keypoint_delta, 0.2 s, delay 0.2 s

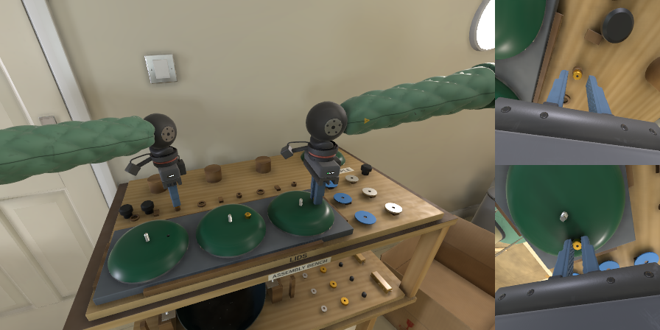R 168 371 495, -1 100 -1, -11 0 99, 14. L -230 392 540, 0 100 0, -44 0 90, 30. Base. Camera 455, -2 47 88, 100 4 0

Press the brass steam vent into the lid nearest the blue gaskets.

R500501501500500489498500509 L500500500 B500500500
